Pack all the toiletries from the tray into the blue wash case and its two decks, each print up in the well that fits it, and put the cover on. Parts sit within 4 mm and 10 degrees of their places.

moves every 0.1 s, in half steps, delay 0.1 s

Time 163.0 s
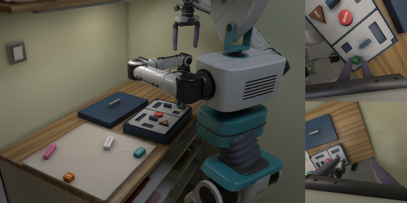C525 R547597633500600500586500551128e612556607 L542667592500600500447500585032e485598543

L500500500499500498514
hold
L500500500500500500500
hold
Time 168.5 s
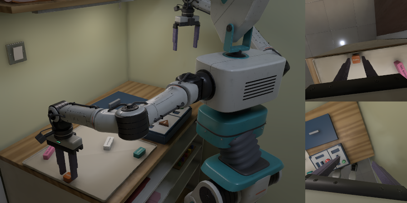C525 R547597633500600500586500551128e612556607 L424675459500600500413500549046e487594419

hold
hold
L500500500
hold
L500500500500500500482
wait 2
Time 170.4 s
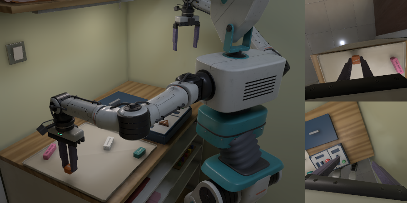C525 R547597633500600500586500551128e612556607 L428664463499600500413500549031e489593418

L561460569
L566476575502498499500
L568486578
L570492577e478504514
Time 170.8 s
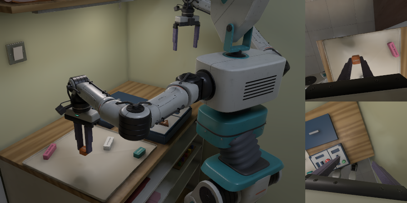C525 R547597633500600500586500551128e612556607 L440656476499600500413499549031e488593418

L570498577e472506522
L570500577e465504527
L570500577
L568500578
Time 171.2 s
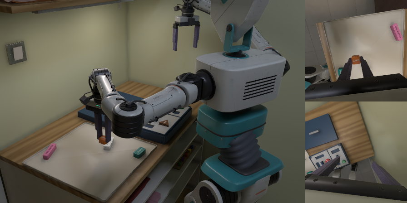C525 R547597633500600500586500551128e612556607 L458655495499600500413499549031e480593425

L568500578
L568500578
L570500577
L570500577502498499500
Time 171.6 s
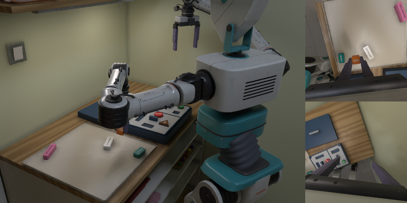C525 R547597633500600500586500551128e612556607 L471655510499600500413499549031e471593435

L570500577
L570500577
L567500577e460500617
L567500577e472498623
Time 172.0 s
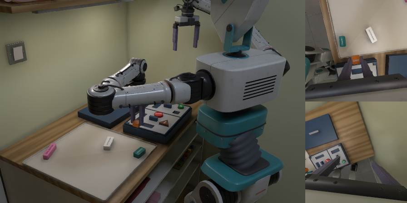C525 R547597633500600500586500551128e612556607 L487655527499600500412499548031e459594458

L570500577e482498628
L570500577e494500626
L568500578e510496624
L568500578502498499500e518496618
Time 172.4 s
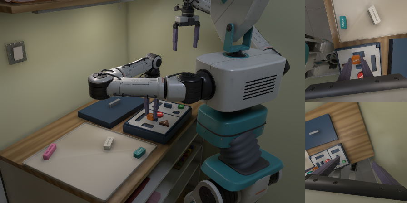C525 R547597633500600500586500551128e612556607 L505655546499600500412499548031e456593494

L570500577e527500613
L570500577e535500607
L570500577e544498600
L569502576e548498592
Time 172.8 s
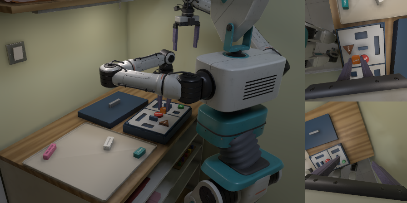C525 R547597633500600500586500551128e613556607 L519655561499600500412499547031e462593513

L562512571e547506577
L554522560e545512561
L534528537e527510535
L513526517e509508511
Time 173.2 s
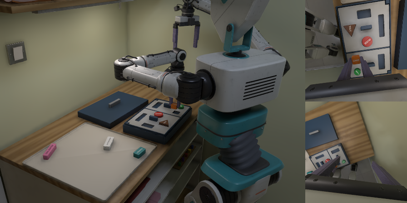C525 R547597633500600500586500551128e612556607 L533658576499600500412500547031e473594532

L502514503e500508500
L500504500
hold
hold
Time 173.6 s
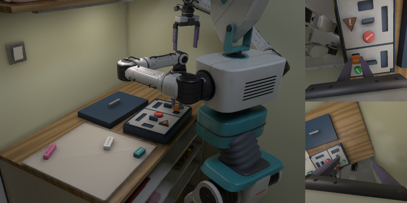C525 R547597633500600500586500551128e612556607 L535661579500600501412499547031e475595533

L499506498
L498514497499500498500
L498516497
L499516498
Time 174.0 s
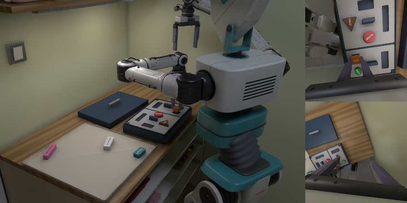C525 R547597633500600500586500551128e612556607 L535664578500600500412500547031e474597533

L500516500
L500516500
L500514500
L500510500
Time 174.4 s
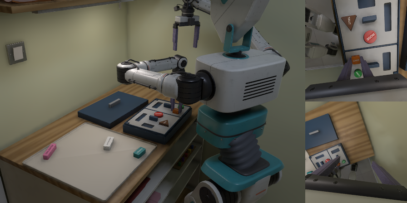C525 R547597633500600500586500551128e612556607 L535667578500600500412500547031e474598533

hold
hold
L500500500500500500513
hold
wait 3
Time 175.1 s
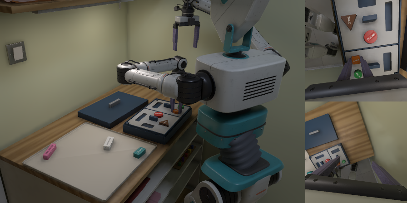C525 R547597633500600500586500551128e612556607 L535668578500600500412500547038e474599533

hold
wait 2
L500488500
L499472498
L492456493500498500500
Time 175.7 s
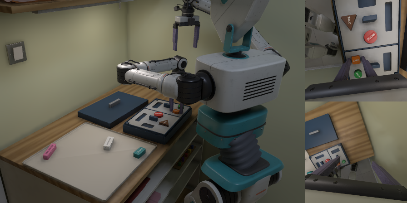C525 R547597633500600500586500551128e612556607 L534666578500600500412500547044e474598533

L481450485500496500500
L455464464498494501500
R500500500 L433482446498492501500
L421494437500490500500
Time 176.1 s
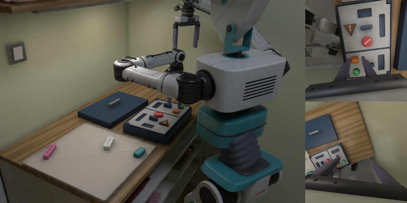C525 R547597633500600500586500551128e612556607 L527657573500600500410500544044e467594523

L420498436500490500500e450498402
L420500436499490498500e459496398
L418500437497490500500e468498393
L417502435498490501500e476500394
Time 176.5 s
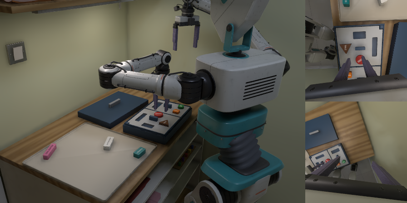C525 R547597633500600500586500551128e612556607 L509656558501600500407501537044e457594500

L418500437498490501500
L420500436498490501500
L420500436498490501500
L418500437498490501500
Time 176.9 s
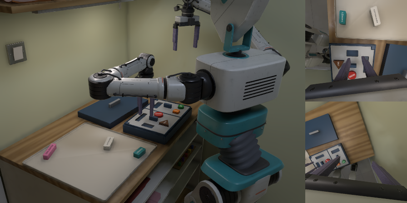C525 R547597633500600500586500551128e612556607 L490657544500600500404500529044e455594475

L418500437498490501500
L417502435498490501500
L419506434500490500500
L421514437500490500500
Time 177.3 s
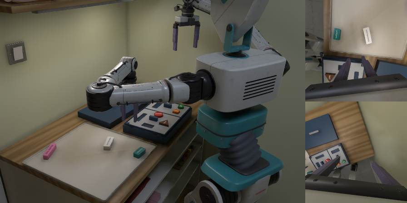C525 R547597633500600500586500551128e612556607 L474657532501600500403501523044e459594459

L423524440498490501500
L435540449498492501500
L451552462500492503500
L473546478500494503500
